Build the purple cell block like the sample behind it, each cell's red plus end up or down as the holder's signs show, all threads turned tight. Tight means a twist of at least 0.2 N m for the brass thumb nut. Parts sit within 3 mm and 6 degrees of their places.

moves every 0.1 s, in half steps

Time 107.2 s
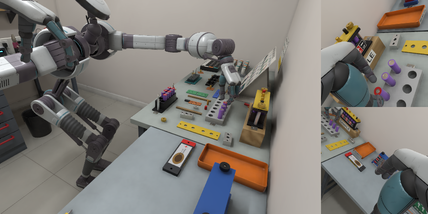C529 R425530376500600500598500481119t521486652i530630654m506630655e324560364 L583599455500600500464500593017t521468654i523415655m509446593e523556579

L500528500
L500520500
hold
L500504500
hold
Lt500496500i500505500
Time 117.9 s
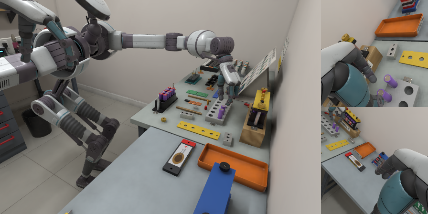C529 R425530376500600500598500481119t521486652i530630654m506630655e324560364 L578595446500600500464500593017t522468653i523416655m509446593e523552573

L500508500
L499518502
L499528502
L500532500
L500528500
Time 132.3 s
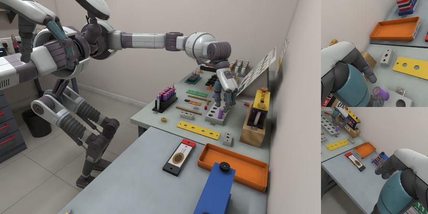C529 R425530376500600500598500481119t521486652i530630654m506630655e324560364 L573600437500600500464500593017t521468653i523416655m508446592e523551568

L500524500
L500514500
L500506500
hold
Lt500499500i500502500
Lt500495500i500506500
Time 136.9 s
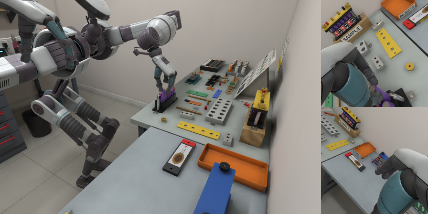C529 R425530376500600500598500481119t521486652i530630654m506630655e324560364 L506591465495599510413491548005t522459652i524424655m509445580e519521583

L501506498t501492498i501509497m500500499
L501506498t501491498i501511497
L500506500498500499500t501490497i501512496
L497504503497500495500t501488497i502513496
L495502506494500492500i502514496
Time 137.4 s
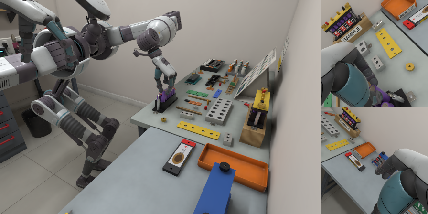C529 R425530376500600500598500481119t521486652i530630654m506630655e324560364 L507592465497600509412493548004t522459653i524425655m509445579e519522583

L492504506492500494500
L495506506492500494500t501487496i502513496
L496508505494500495500
L495508503495500496500e499500504
L496510502497500495500
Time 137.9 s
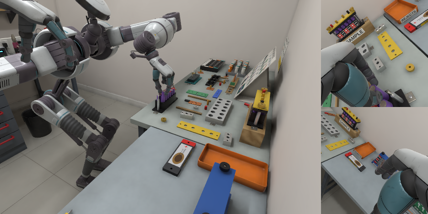C529 R425530376500600500598500481119t521486652i530630654m506630655e324560364 L505594466502600503412501548004t522459653i524425655m509445579e519524586

L499510502
L500510500
L500510500
L500510500
L500508500
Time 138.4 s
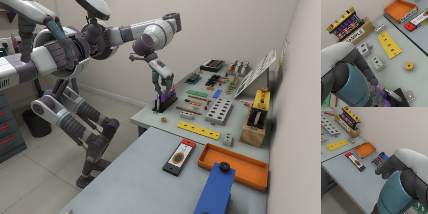C529 R425530376500600500598500481119t521486652i530630654m506630655e324560364 L505597466504600502412503548004t522459653i524425655m509445579e519525585

hold
hold
L500500500
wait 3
Lt501492498i501508498
Lt500499500i500501500
Lt500501500i500499500
hold
Lt500501500
Lt500501500i500499500
Lt500504500i499496500
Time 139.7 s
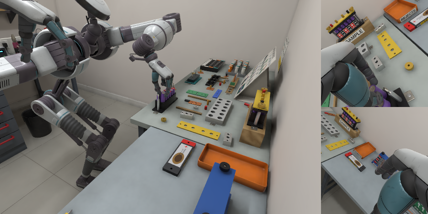C529 R425530376500600500598500481119t521486652i530630654m506630655e324560364 L505597466504600502412502548007t522461653i524423655m509445579e519525585

Lt500506500i499494499m500500502
Lt500507500m500501509
Lt500506500i500498500m500501506
L500496500m500500505
L500486500m500500503
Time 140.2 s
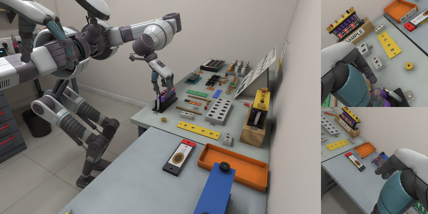C529 R425530376500600500598500481119t521486652i530630654m506630655e324560364 L505596466504600502412502548017t522469653i523417655m509446586e519525585

L500466500t500504500i500496500
L500438500t500506501i499493500m500500503e491466511
L509426510t500508501i499490500m500500503e485456524
L533444538t500510500i499489500e484476557
L556470564499500502500t500511500i499489500m499500503e483502590
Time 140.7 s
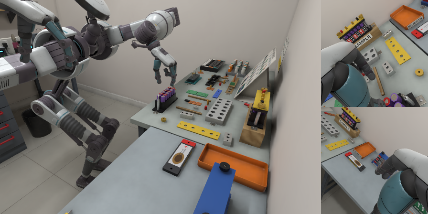C529 R425531375501600500598500481119t521486652i530630654m506630655e324560364 L510582471504600502412503548034t521479653i522405655m509446591e516518592

L569490580i499492500e480516606
L573498584499502502500t500504500m500500502e476524607
L572500583e473528602
L572502583e469528597
L572500583500500500500e464520590
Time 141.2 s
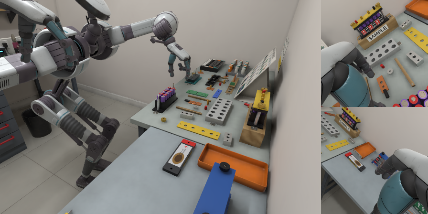C529 R425530376501600500598500481119t521486652i530630654m506630655e324560364 L529581493503600501413502549042t522485653i521399655m509446593e510524620

L573500584e462518583
L573498584499500502500e460520579
L572498583
L573500581
L573500581500502500500e465522554
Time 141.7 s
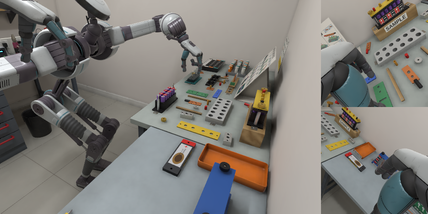C529 R425530376500600500598500481119t521486652i530630654m506630655e324560364 L549581516502600501413501549042t522485653i521399655m509446593e499530640

L572500583e464518553
L573500584500500500500e465514549
L573500584e471516538
L573498581500500500500e473512532
L572500583e476512529
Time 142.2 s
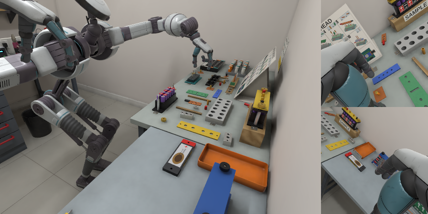C529 R425531376500600500598500481119t521486652i530630654m506630655e324560364 L568581539501600501413501550042t522485653i521399655m509446593e491534652

L572500583500500500500e480514525
L572498583e483512520
L573502584500502500500e487514515
L573500584e493512512
L568504577499500502500e496506507
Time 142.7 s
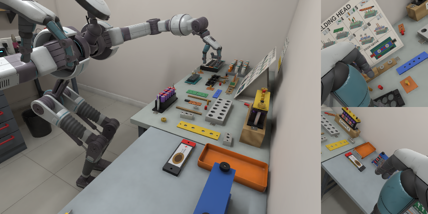C529 R425530376500600500598500481119t521486652i530630654m506630655e324560364 L588581561500600500414500551042t522485653i521399655m509446593e487538657

L559514567
L549526554
L536542541
L524554528
L513564516
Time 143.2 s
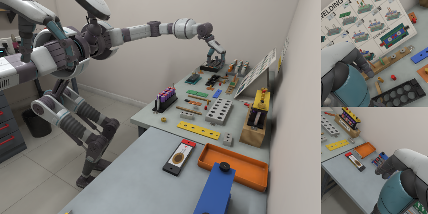C529 R425530376500600500598500481119t521486652i530630654m506630655e324560364 L598592573499600500414500551042t522485653i521399655m509446593e487542657

L506566508e502520501
L502566501e497514503
L500560500
L498548499
L500532500
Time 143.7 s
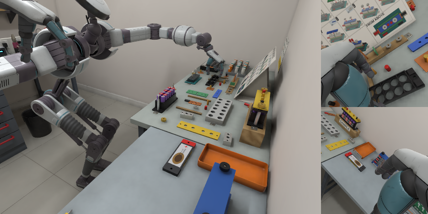C529 R425530376500600500598500481119t521486652i530630654m506630655e324560364 L599607574500600500414500551042t522485653i521399655m509446593e487547658

hold
L500502500
hold
hold
L500506497504502498500
L499514494507502495500
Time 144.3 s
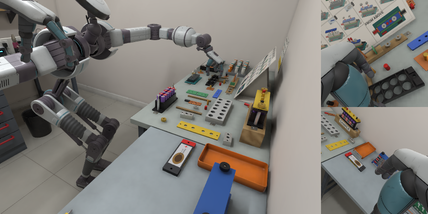C529 R425530376500600500598500481119t521486652i530630654m506630655e324560364 L599609574500600501414500551042t522485653i521399655m509446593e487548658

L499520492509502495500
L501522493509502495500
L501524496507502495500
L500522500
L499514502500500500500
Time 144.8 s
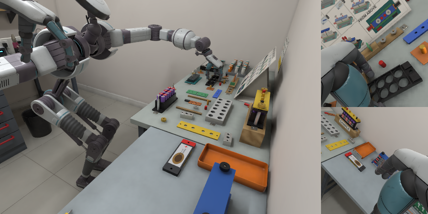C529 R425530376500600500598500481119t521486652i530630654m506630655e324560364 L599614572505600507415500553042t522485653i521399655m509446593e488549657

hold
L500500500
Lt500497500i500501500
Lt500493500i500505500
Lt500490500i501508500
Lt500490500i501510500
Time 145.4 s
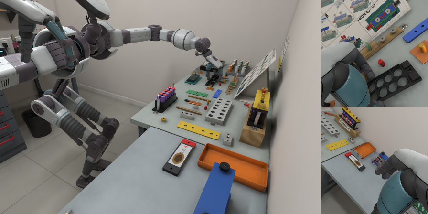C529 R425530376500600500598500481119t521486652i530630654m506630655e324560364 L599615572504600507415500553034t521479654i521404655m509446593e488549657

Lt500499499i500503499
Lt500495499i500507499m500500497
Lt501489498i501512498m500501496
Lt501486498i502513498m500501496
L500498500t501485498i502514498m500500496
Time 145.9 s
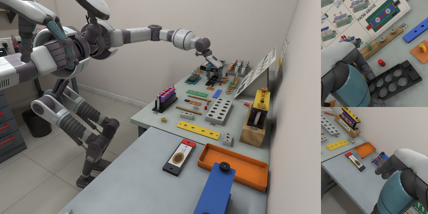C529 R425530376500600500598500481119t521486652i530630654m506630655e324560364 L599615572504600507415500553029t521477653i522407654m509447589e488549657

L500488500m500500496
L500472500m500500496e500484500
L500448500m500500496e501476498
L498426499e497470500
L491408490m500500496
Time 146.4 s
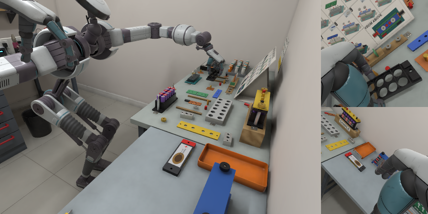C529 R425530376500600500598500481119t521486652i530630654m506630655e324560364 L599602572505600507415500553029t521476653i522407655m509446583e488545657

L480404481
L462424461
L446442443499498502500m500498498
L432470431e503478497
L428488427499498502500e503480497
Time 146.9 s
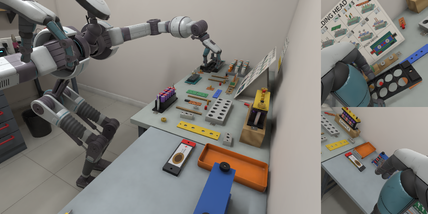C529 R425531376500600500598500481119t521486652i530630654m506630655e324560364 L585586559504600506414500552030t521476653i522407655m509445579e487539657

L425498425
L426498423497500503500
L426502423497500503500
L428502424e515488482
L428500424499498502500e519484477
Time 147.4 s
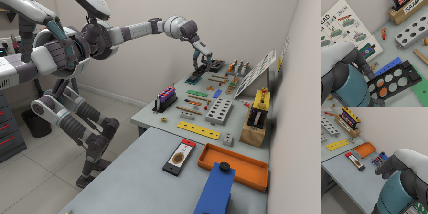C529 R425530376500600500598500481119t521486652i530630654m506630655e324560364 L565586538503600505414500551030t521476653i522407655m509444579e490536653

L426498423497498503500e523486472
L425500425e524488471
L426502426499500502500e528486463
L426502426499500502500e530484457
L426500423497500503500e532482452
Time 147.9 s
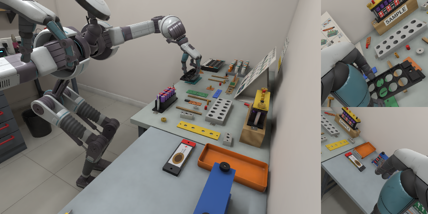C529 R425530376500600500598500481119t521486652i530630654m506630655e325560364 L545586517502600503413500550030t521476653i522407655m509444579e497532644

L426500423
L426500423499500502500
L425500425497498500500e537486437
L426500426e536482428
L428498424497500503500e534476424
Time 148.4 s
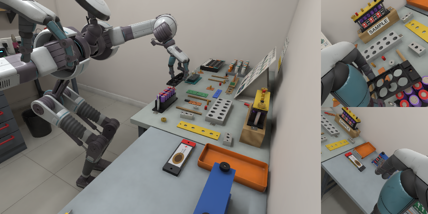C529 R425530376500600500598500481119t521486652i530630654m506630655e325560364 L525586497501600501413500549030t521476653i522407655m509444579e507528627

L428500424
L432500431499500502500
L440504440499498502500
L462510461e517494452
L483516483e508500478
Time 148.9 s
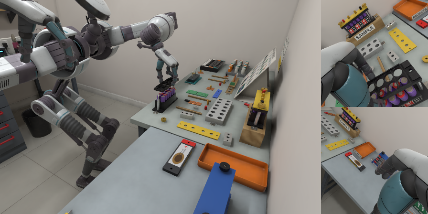C529 R425531375500600500598500481119t521486652i530630654m506630655e324560364 L510588482500600500412500548030t521476653i522407655m509444579e514524608

L495512496e504506495
Le502504501
hold
hold
hold
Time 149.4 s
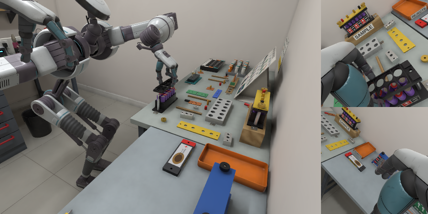C529 R425530376500600500598500481119t521486652i530630654m506630655e324560364 L510589481500600500412500548030t521476653i522407655m509444579e515525607

L502504501
L502508501499500502500
L500512503
L500512503499498502500
L500512500
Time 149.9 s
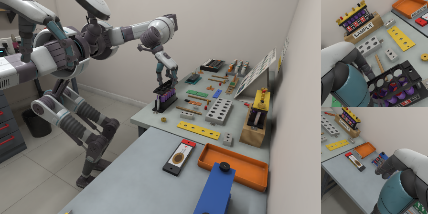C529 R425530376500600500598500481119t521486652i530630654m506630655e324560364 L510591482499600499412499547030t521476653i522407655m509444579e515527608

L500510500
L500510500
L500510500
L500510500
L500510500
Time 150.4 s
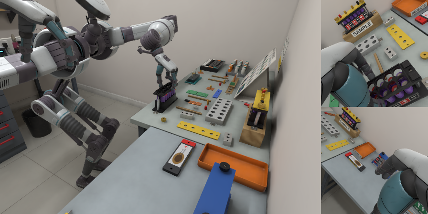C529 R425530376500600500598500481119t521486652i530630654m506630655e324560364 L510594482499600499412499547030t521476653i522407655m509444579e515529608

L500512500e500504500
L500512500e500502500
L500510500e500500500
L500510500t502485498
L500512500
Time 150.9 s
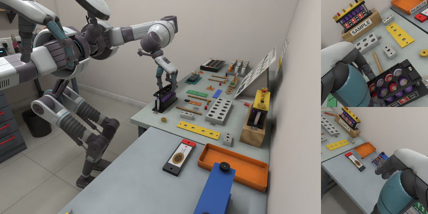C529 R425530376500600500598500481119t521486652i530630654m506630655e324560364 L510597482499600499412499547030t522476653i522407655m509444579e516530607

L500512500
L500510500
L500508500
L500506500
hold
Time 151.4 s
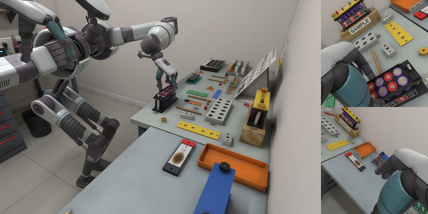C529 R425530376500600500598500481119t521486652i530630654m506630655e324560364 L510599482499600499412499547030t522476653i522407654m509444579e516532607

hold
Lt501489498i501510498
Lt500496500i500504500
Lt500501500i500499500
hold
Li500499500
Lt500501500
Lt500503500i500497500
Lt500508500i500493500m500501504
Lt500506500i500494500m500501508
Lt500503500i500498500m500502509
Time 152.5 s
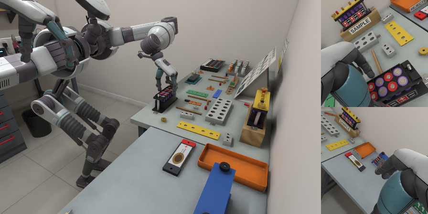C529 R425530376500600500598500481119t521486652i530630654m506630655e324560364 L510599482499600499412499547041t522484653i522400655m509446583e516532607

L500498500t500496500i500502500m500500510
L500486500t500492500i500506500
L500474500t500489500i500509500
L502462510500496500500t500489500i501510500
L505458522500488500500t500490500i501511500e489472517
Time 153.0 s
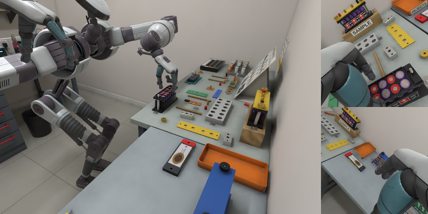C529 R425530376500600500598500481119t521486652i530630654m506630655e324560364 L510594483499600499411499546027t522474654i522408655m509446593e515529608

L513470544500476500500t500490500i501511500e486476530
L516488562500466500500t500500499i500502500e483484536
L518500572500462500500t501495499i501506499m500500498
L520502573501462498500t500499500i500503500m499500500
L521502572503462500500t500497500i500504500m500500501
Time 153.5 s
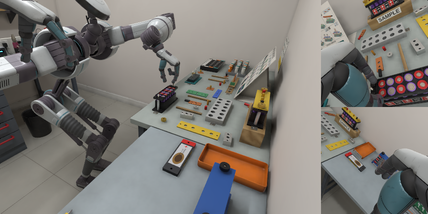C529 R425530376500600500598500481119t521486652i530630654m506630655e324560364 L514590499499600498402500519013t522465653i523419654m509446592e511526618

L519500571503462500500t499500500i500501500m500500501e483494536
L518500572503462500500t500493499i501506499m500500498e482492534
L518500572503462500500t500498500i500501500m499500500e482494534
L518504567503460500500t500497499i500503499m500500499
L517506558503460500500t500502501i500497501m500500501
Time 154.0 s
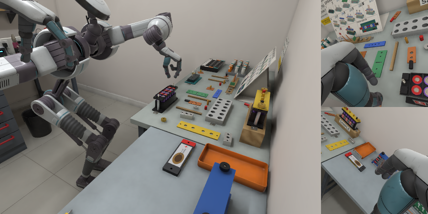C529 R425530376500600500598500481119t521486652i530630654m506630655e324560364 L519591518500600499401499483007t522462653i524423654m508446592e506526628

L514508546503462500500e498500506
L510514535503468500500m500500501e497482497
L509526533503478500500e492478506
L509538536e488498521
L509552530e492520525
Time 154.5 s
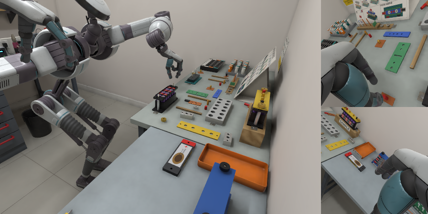C529 R425530375500600500598500481119t521486652i530630654m506630655e324560364 L523596528500600500408500460010t522463654i524420655m508446593e504524631

L505560522500498500500e500532513
L504550508e505528504
L502536501e504516501
L500518500e503510500
hold
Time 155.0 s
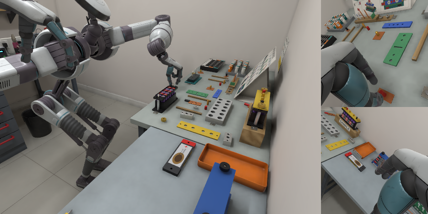C529 R425530376500600500598500481119t521486652i530630654m506630655e325560364 L523607531500600500409500459010t522463654i524420655m508446593e504530633

hold
hold
L501510498
L501518498
L500526500
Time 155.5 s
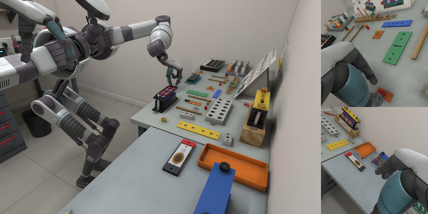C529 R425530376500600500598500481119t521486652i530630654m506630655e324560364 L523609531500600500409500459010t522463654i524420655m508446593e505532633

L500528500
L497526500
L500518500t500497500i500502500
L500510500t500493500i500506500
hold
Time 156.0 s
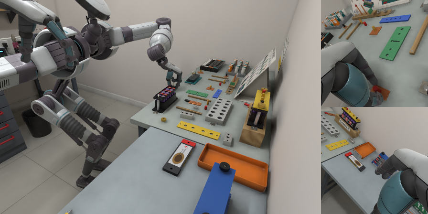C529 R425530376500600500598500481119t521486652i530630654m506630655e324560364 L523615531500600500409500459006t522461654i524423655m508446593e506535632

Lt500494500i501506500
Lt500495500i501506500
Lt500499499i500502499
Lt500494498i500506498m500500499
Lt501489496i502511496m500501496
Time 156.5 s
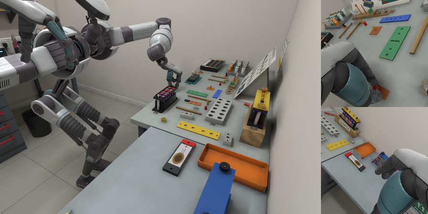C529 R425530376500600500598500481119t521486652i530630654m506630655e324560364 L523615531500600500409500459000t521456653i524428655m508446593e506535632

L500498500t501485495i502514495
L500486500m500500496e498484496
L500470500t502486496m500500496
L498444499m500500496
L498420496m500500496e489458501
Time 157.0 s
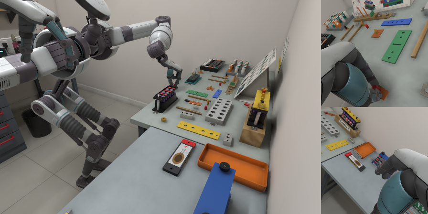C529 R425530376500600500598500481119t521486652i530630654m506630655e325560364 L523609531500600500409500459000t521455653i524428655m508446586e505531633

L498406480e495444488
L495406465502504501500m500500496e502446473
L494436464503522503500e499468486
L497468472503542503500m500500497e489488514
L496486476503554503500m500499498e484498526
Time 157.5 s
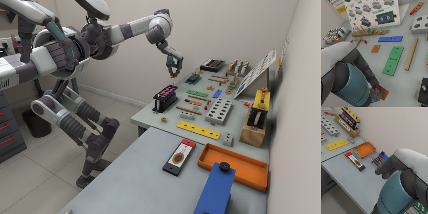C529 R425531375500600500598500481119t521486652i530630654m506630655e324560364 L522589524499600501403499474000t521455653i524428655m509446581e503521631

L496490473502558504500e484506528
L496492468500560503500e484510528
L497494463500560503500e488514524
L494496461502560504500e493514518
L493500458502560504500e498514509
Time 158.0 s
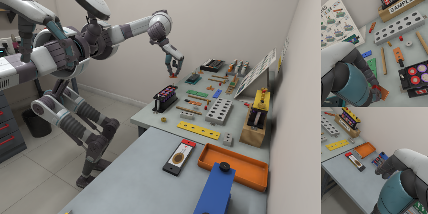C529 R425530376500600500598500481119t521486652i530630654m506630655e324560364 L521587515498600505404496529000t521455653i524428655m509445580e500523636

L494502454500558503500t503487496m500499499e502514507
L494502454499558504500e504516501
L494502454501560506500e508514494
L493502455502560504500e511512486
L493502455500560503500e513512485
